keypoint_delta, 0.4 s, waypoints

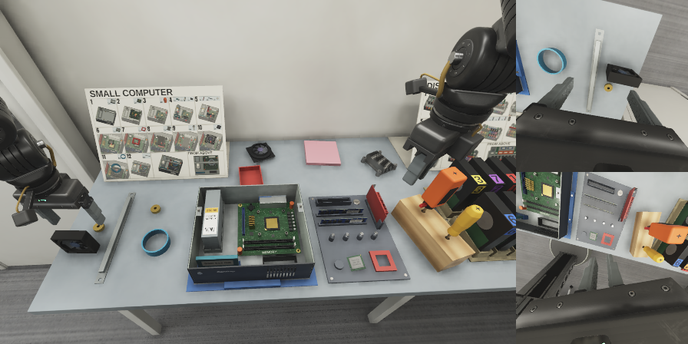R 290 344 315, 0 100 0, 85 1 52, 17. L -427 511 326, 0 100 0, -100 0 1, 98. Base. Head -3 47. Camera 650, 0 73 68, 100 0 0

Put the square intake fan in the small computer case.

R500500500 L449530495499500501499500499 B500500500 E501500
